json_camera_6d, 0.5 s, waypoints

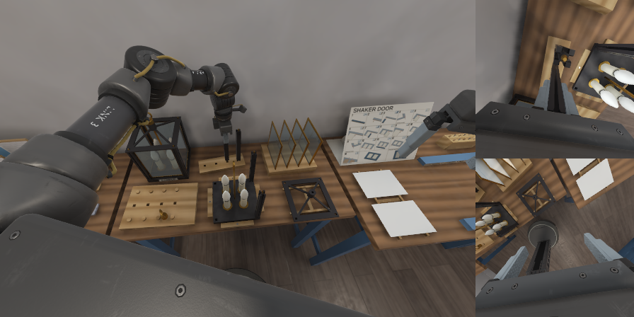R 392 -5 342, 0 62 79, 97 19 -15, 110. L -55 -90 797, 0 61 79, 22 77 -60, 20. Base. Head 14 52. Camera 773, 0 -62 -79
{"right": {"position": [0.392, -0.005, 0.342], "rotation": [0.247, -0.763, 0.597, 0.969, 0.194, -0.152], "gripper": 0.110}, "left": {"position": [-0.055, -0.090, 0.797], "rotation": [0.976, -0.171, 0.132, 0.216, 0.772, -0.597], "gripper": 0.020}, "base": [0.000, 0.000, 0.000], "head": [0.249, 0.907]}

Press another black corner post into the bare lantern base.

{"right": {"position": [0.391, -0.004, 0.341], "rotation": [0.247, -0.764, 0.596, 0.969, 0.194, -0.152], "gripper": 0.110}, "left": {"position": [-0.098, -0.031, 0.712], "rotation": [0.992, -0.101, 0.080, 0.129, 0.784, -0.607], "gripper": 0.010}, "base": [0.000, 0.000, 0.000], "head": [0.249, 0.907]}
